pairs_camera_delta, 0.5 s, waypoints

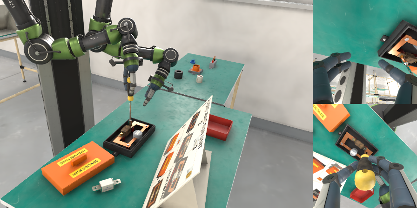R -109 -64 1034, -9 87 49, -31 -49 82, 22, tips 0 -21 145, 12 16 146, -12 20 145. L -48 -17 1211, -45 74 50, -18 48 -86, 60, tips 0 39 137, 12 -38 139, -12 -38 139. Base. Camera 685, 6 -87 -49

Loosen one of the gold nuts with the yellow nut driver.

R: position x=+1 y=-2 z=-4 rotation rx=+2.9 ry=-49.6 rz=-28.4 grip=-15 thumb thumb_x=+0 thumb_y=+26 thumb_z=-11 index index_x=+0 index_y=-21 index_z=-10 middle middle_x=+0 middle_y=-25 middle_z=-11 | L: position x=+0 y=+0 z=+0 grip=-1 thumb thumb_x=+0 thumb_y=+0 thumb_z=+0 index index_x=+0 index_y=+0 index_z=+0 middle middle_x=+0 middle_y=+0 middle_z=+0 | base forward=+0 left=+0 turn_left=+0.0
